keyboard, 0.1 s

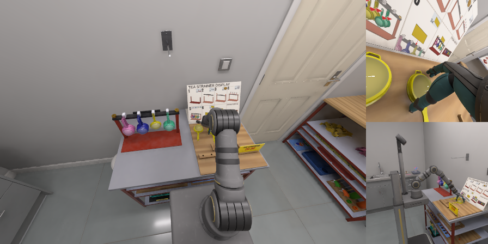R 222 708 583, 8 100 1, 68 -6 73, 81, tips 13 -7 104, 18 87 105, 3 87 106. Base. Head -8 47. Camera 1554, 0 73 68, 100 0 0

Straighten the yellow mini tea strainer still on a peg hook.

> a4 r16 s2 l1 x1
